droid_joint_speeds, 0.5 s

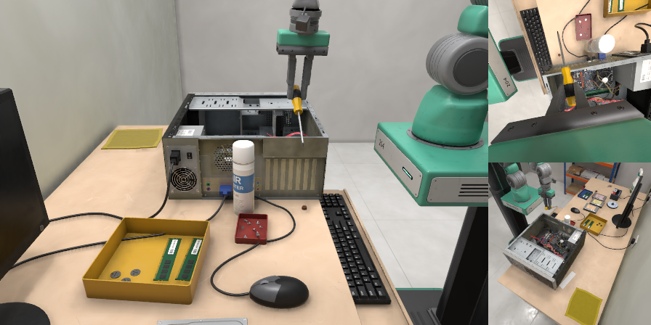R joints 6 -18 18 116 7 61 75, 403 -64 275, 4 -7 -100, 100 5 4, 21. Torso joints 532. Camera 520 797 497, 1 -90 -43, -100 -1 -1

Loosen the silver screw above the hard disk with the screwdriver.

[-0.11, 0.16, -0.09, -0.09, 1.10, -0.34, -0.95, 1.00, 0.000]
